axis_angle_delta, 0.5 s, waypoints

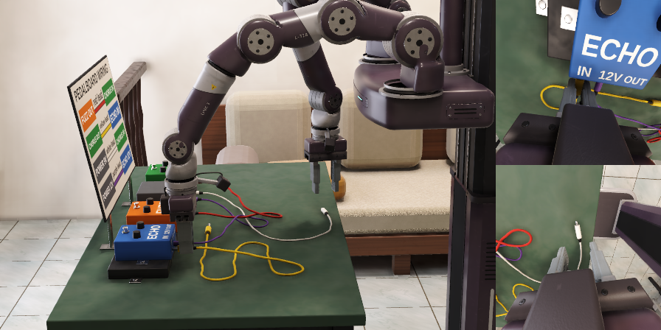R 219 -69 75, 1 0 -100, -97 -23 -1, 40. L 536 232 49, -2 0 -100, 0 -100 0, 13. Base. Camera 354 1849 703, 3 -96 -28, -100 -2 -3

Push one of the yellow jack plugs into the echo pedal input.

right position: 0.2 0.0 0.0; rotation: 0.36 0.45 0.82 0.2
left position: 1.7 0.0 0.1; rotation: -0.13 -0.94 -0.32 1.6; gripper: 0.0
base: 0.0 0.0 0.0
